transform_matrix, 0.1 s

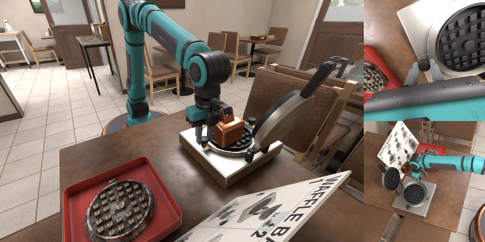R 812 31 857, 0 0 -100, 9 100 0, 28. Camera 1152 -236 1200, -74 40 -54, 49 87 -2
matrix: -0.996 0.091 -0.003 0.812 0.091 0.996 0.004 0.031 0.003 0.004 -1.000 0.857; gripper: 0.028

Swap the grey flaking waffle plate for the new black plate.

matrix: -0.893 0.449 -0.002 0.812 0.449 0.893 0.005 0.031 0.004 0.003 -1.000 0.851; gripper: 0.020
